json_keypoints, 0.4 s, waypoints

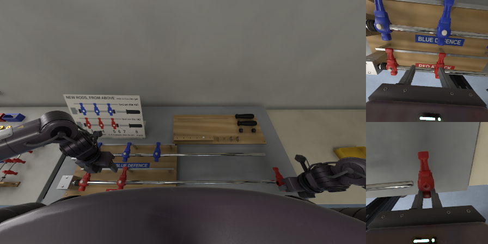R 189 -457 80, -4 0 -100, 0 -100 0, 19. L 257 330 144, -14 0 -99, 0 -100 0, 60. Base. Head 0 56. Camera 124 -1 713, 56 0 -83, 0 -100 0
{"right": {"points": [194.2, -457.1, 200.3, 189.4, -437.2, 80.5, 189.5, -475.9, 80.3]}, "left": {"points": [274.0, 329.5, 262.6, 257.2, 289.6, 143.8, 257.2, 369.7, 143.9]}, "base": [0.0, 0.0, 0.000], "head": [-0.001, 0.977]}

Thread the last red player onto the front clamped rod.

{"right": {"points": [194.9, -455.2, 199.9, 190.2, -439.1, 80.0, 190.3, -470.2, 79.9]}, "left": {"points": [274.1, 329.8, 262.7, 257.2, 289.7, 143.9, 257.3, 369.8, 143.8]}, "head": [0.001, 0.975]}
